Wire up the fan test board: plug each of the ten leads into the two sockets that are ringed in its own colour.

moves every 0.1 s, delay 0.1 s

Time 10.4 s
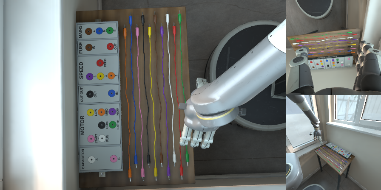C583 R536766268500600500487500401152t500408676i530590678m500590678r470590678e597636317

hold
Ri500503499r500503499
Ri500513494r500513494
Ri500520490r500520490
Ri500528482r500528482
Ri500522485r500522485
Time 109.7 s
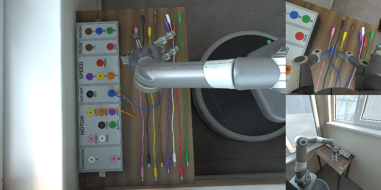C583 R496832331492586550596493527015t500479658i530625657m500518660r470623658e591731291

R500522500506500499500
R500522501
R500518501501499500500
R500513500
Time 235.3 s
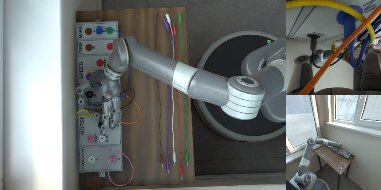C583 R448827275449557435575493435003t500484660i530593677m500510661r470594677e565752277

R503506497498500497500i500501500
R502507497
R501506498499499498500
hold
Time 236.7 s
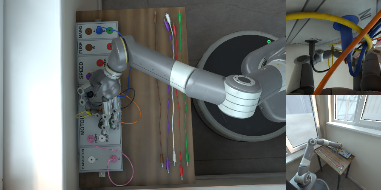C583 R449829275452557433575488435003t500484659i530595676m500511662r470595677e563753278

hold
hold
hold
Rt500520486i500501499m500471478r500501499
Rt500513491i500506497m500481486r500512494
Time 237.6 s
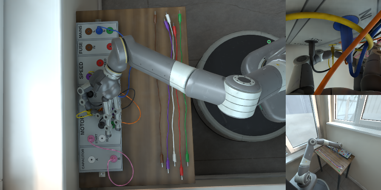C583 R449829275452557433575488435006t500483658i530615665m500513659r470613667e563753278

Ri500506495m500503500r500509492
hold
R500499499501500499500m500499500r500503497
R499498497505498495500i500502498
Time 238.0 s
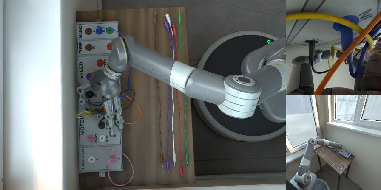C583 R449829275452557433575488435012t500481657i530623659m500517660r470623658e563753278

R498497496508497491500
R496494495508497490500
R497493496506497492500i500503497
R499496499503499496500
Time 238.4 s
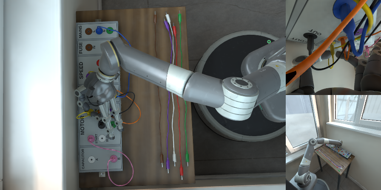C583 R448827273462569438576485437012t500481657i530623659m500516660r470625657e562755277

R499499500501500499500m500500501
hold
hold
hold
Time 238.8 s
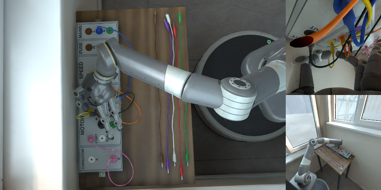C583 R448827273464571439576484437012t500481657i530622659m500517660r470625657e561756277

R500499498t500501501i500502498m500498500
R500500497t500505501m500494500
Rt500505500
R500502499t500500499m500494500
R500504499t500504497m500493496r500499501
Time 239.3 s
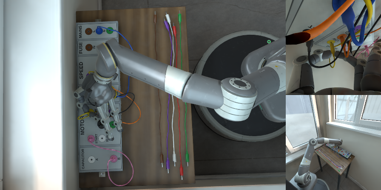C583 R448827272464571439576485437006t500483659i530621660m500513661r470625657e561756276

R500505500t500512492i500499500m500481487r500495504
R500507500t500521487i500496503m500471478r500493506
R500509500t500523485i500493505m500468475r500492506
R500511499i500494504r500492506
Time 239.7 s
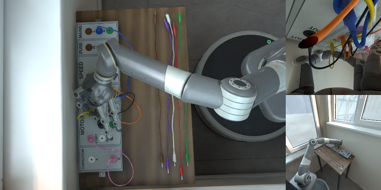C583 R447828273464571439576485437005t500483658i530615665m500511660r470620661e560756276

R501513499i500496503r500492506
R501515499r500492505
R500515499t500523485i500501499r500492505
Rr500492505
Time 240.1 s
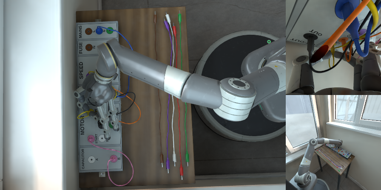C583 R447829273464570439576485437005t500483658i530608670m500511660r470610668e560756276

Rr500492505
Rr500492504
Rr500492504
R500512499r500493504
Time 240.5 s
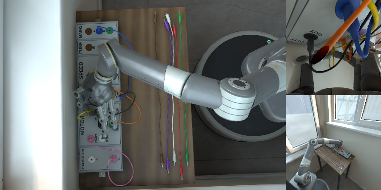C583 R447829273463570439576485437005t500483658i530603673m500512660r470601673e560756276

R501507499
R502501499
R501500498t500517490m500475483r500506497
R501500498t500506496i500513491m500492494r500517491
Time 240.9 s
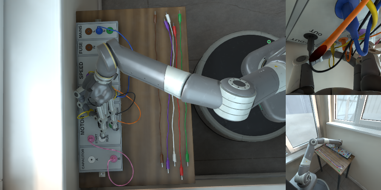C583 R447829273464571440576485437004t500483658i530603673m500511660r470596676e560756276

Rt500498499i500520485m500505499r500522486
Rt500497499m500507500r500520486
Rm500508501r500515488
Rt500498500i500509492m500507501
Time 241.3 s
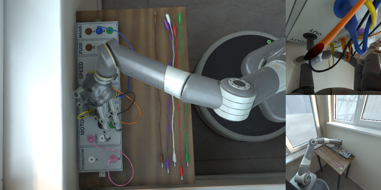C583 R448829272464571439576485437011t500481658i530618663m500515659r470618662e560756276

Ri500505496
R501499501t500499500i500505496
R504493506m500501501
R507485513
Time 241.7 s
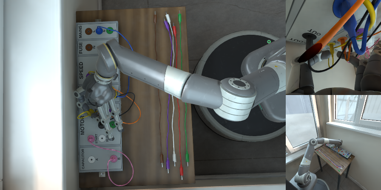C583 R448829272464571439576484437017t500480658i530623658m500520660r470624657e561756276

R506479520t500500501m500498500
R502478524i500502498
R498476529t500501500m500497499
R500477529500499499500m500498499
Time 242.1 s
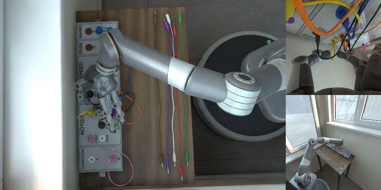C583 R450821280464571439576485437017t500479658i530623659m500519660r470625657e562752281

R511482514501496499500t500504498i500499500m500493497r500496503
R524489495503493500500t500507496i500495504m500489494r500493506
R534496476505490500500t500500501i500504496m500501501r500501499
R540499465505488500500t500498501i500503497
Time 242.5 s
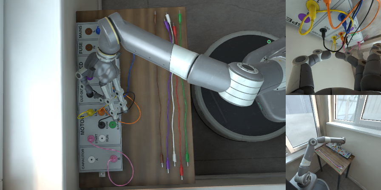C583 R457813285469573439581486443004t500483656i530617664m500511656r470620661e568746284

R542500459505486499500i500504497e532483486
R543499458505485499500i500503497
R543500459505484499500
R543500459505483499500i500505496
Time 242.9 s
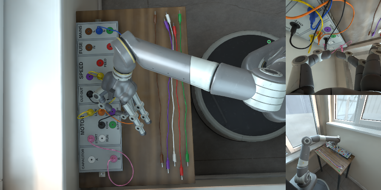C583 R473813270480577439590490457013t500481658i530618663m500517660r470624657e579740281

R542500459504483498500i500509492
R542500459504484498500i500509492
R542500459503484499500i500505496
R542502459502484499500
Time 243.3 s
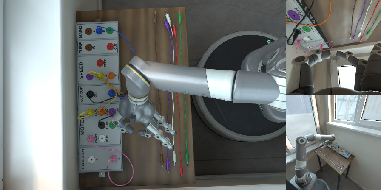C583 R492813252495581441597491479014t500480658i530623658m500518660r470624657e591734280

R539513463502486498500
R533525468501489498500
R522535478501492499500
R512539488500495499500
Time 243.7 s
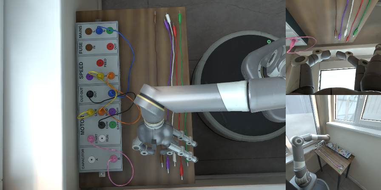C583 R510818236508582444599490500014t500480658i530625657m500518660r470625657e598732279

R505532496
R501520499
R501509501
hold
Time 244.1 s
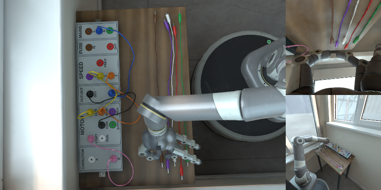C583 R513832233511582444599489504014t500480658i530625657m500518660r470625657e595735275

hold
hold
R500507499
R500515500
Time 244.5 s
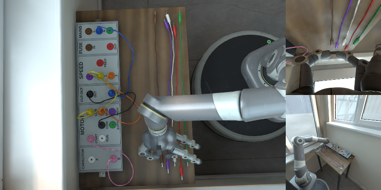C583 R513833233511582444599489504014t500480658i530625657m500518660r470625657e595735274

R500521500
R500521501
R500517501
R500512500
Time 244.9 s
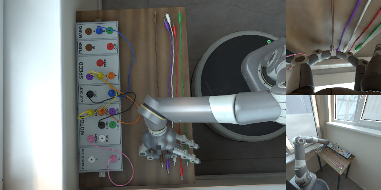C583 R513841233511582444599489504014t500480658i530625657m500518660r470625657e593737272

R500506500
hold
Rt500504501m500496500
Rm500495500
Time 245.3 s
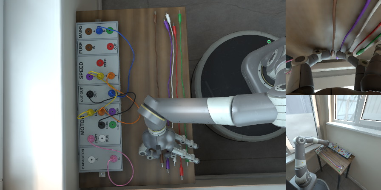C583 R513844233511582444599489504014t500480657i530625657m500518660r470625657e592738270

Rt500504500m500495500
Rt500504500m500495500
Rt500504500m500495500
Rt500501499i500499501m500496498r500499501
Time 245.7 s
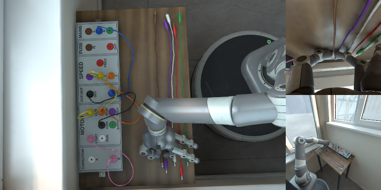C583 R513844233511582444599489504006t500484658i530625657m500513660r470625657e592738270

R500500500500499500500t500503498i500496503m500494497r500496504
R500495499i500495504r500494505
R500488500i500494505m500494497r500494505
R500482500t500504498i500492506m500493497r500495504
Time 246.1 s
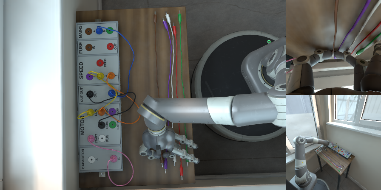C583 R513843233512582444599489505004t500484658i530621660m500512660r470622660e592738271

R500479500t500505497i500492506m500492496r500492506
R500480500i500492506r500492506
R500483500t500506497i500492505m500491495r500492506
R500490500i500492505m500490495r500492505
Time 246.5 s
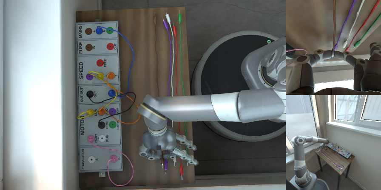C583 R513834233511582444599489505004t500484658i530613666m500512661r470613666e595736274

R500494500500500500500i500492505r500492505
Ri500492505
Rt500506496i500492505r500494503
hold
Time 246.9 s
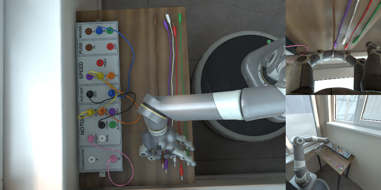C583 R513831233511582444599489505004t500484659i530604672m500512661r470605672e596735275

Ri500496502r500496502
Rr500495502
hold
hold
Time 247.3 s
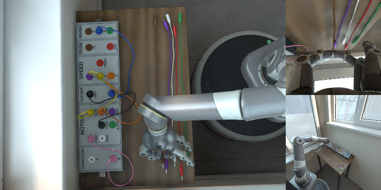C583 R513831233511582444599489505004t500484659i530597676m500512661r470599674e596735275

R498492501503499502500t500509495i500499500m500487492r500498501
R495481503507498506500m500486491
R493469504513497510500t500510494i500498500m500484490e520494502
R490461505519495513500t500509494m500485491
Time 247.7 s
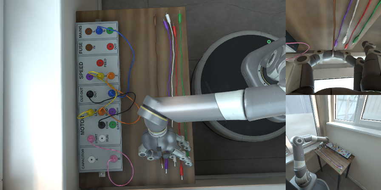C583 R512828234509585449600493506004t500484659i530596676m500512661r470596676e598733276

R490459504522494514500t500510494m500484490r500499500
R490461505523493515500t500512492m500481488
R487468507525493514500t500513492m500480487
R482476509527493513500t500514491i500501500m500478486r500502499
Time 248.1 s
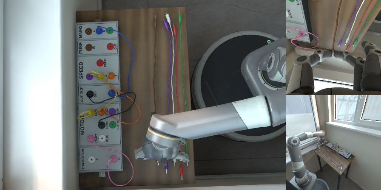C583 R507811237493597477598511515004t500484659i530595676m500512661r470594676e608731276

R477486514528492512500t500515491i500503499r500503499
R477496520528492511500t500515490i500504499m500477485r500504498
R482501525528493510500t500516490i500504498m500477484r500504498
R490502528528494509500t500516489m500476483
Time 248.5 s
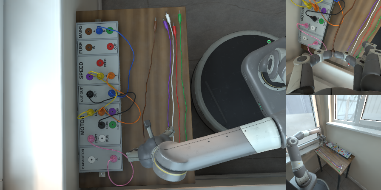C583 R498804244475596515592519533003t500485659i530597675m500512661r470597675e609737264

R495502532529494507500m500475483
R497503534529494506500
R497504538530495506500t500517488i500499500m500474481
R497503543531496505500t500518488i500499501m500473481r500499501
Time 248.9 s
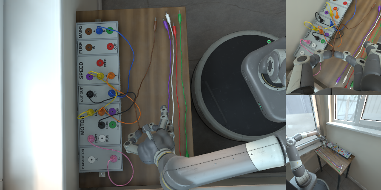C583 R494804260461576552586510550003t500485659i530600674m500512661r470599674e617745251

R496502547528498503500
R496502552523499502500t500518487i500498501m500472480r500498501
R496502557515499502500e502506493
R495501559t500519486i500497501m500471479r500497501
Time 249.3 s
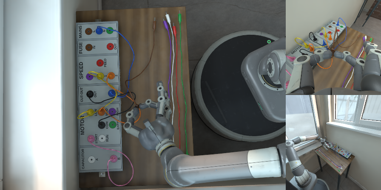C583 R492804279455552573584495554003t500485659i530599674m500511661r470598675e619751243

R495501561e495496505
R496501560e493504497
R495500558e489504497
R492500559t500520486i500498501r500499501e482498505
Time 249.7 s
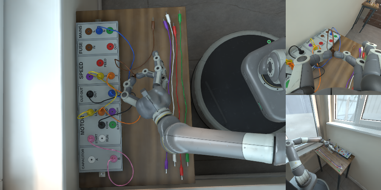C583 R490805305455548575584493554003t500484659i530596675m500511661r470596675e618751244

R482501554e471495511
R469501544e459497513
R455500530e451509506
R446500518e446517504
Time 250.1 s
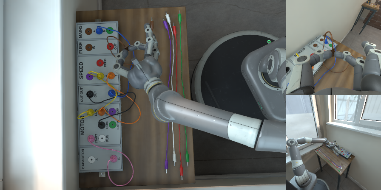C583 R479804329455548576584493554003t500485659i530595676m500511661r470595676e599751249

R442501509e446517509
R442501507e448517514
R451507505e456518513
R463515503500499500500e466517509
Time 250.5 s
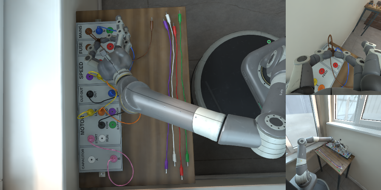C583 R454805333456547576584493554003t500485659i530595676m500511661r470595676e577759253

R478518502
R491518501
R499513500
R500506500t500517488i500498501m500476484r500498501
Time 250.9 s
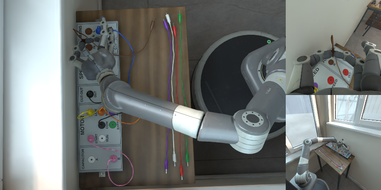C583 R446811334455547576584493554003t500485659i530595676m500511661r470595676e571763254

Rt500513490i500494502m500481488r500495502
Rt500511493i500495502m500484491
Ri500499501r500498500
R500501500i500502499r500501499
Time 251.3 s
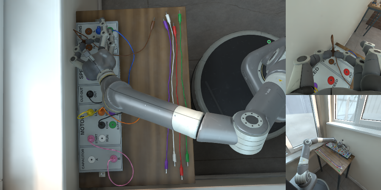C583 R446813334455547576584493554003t500484659i530590678m500511661r470591678e571764253

R500507500
R500514500501500501500i500503499r500503499
R500518500502500501500
R499519499
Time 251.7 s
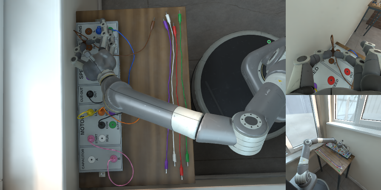C583 R446816334455547576584493554003t500484659i530592677m500511661r470592677e570765252

R499518499
R500515500
R500510500
R500506500
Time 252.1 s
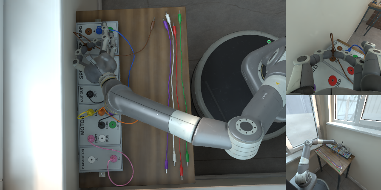C583 R446824334455546577584493554003t500484659i530594677m500511661r470594676e569770250

hold
hold
hold
R500502500500500501500
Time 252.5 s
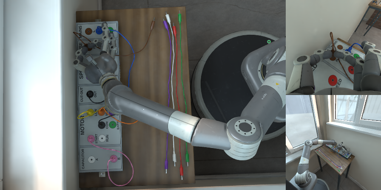C583 R446825334455546576584493554003t500484659i530594677m500511661r470594676e568771249

R500503501
R500503501
R500503501
R500504500
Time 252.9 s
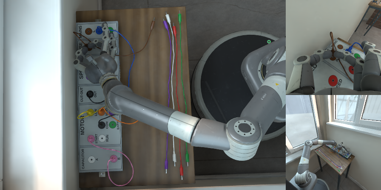C583 R446826334455546576584493554003t500484659i530595677m500511661r470594676e568772249

R500504500
Rt500512493m500483490r500501500
Rt500514491m500480487
Rt500515490m500477485
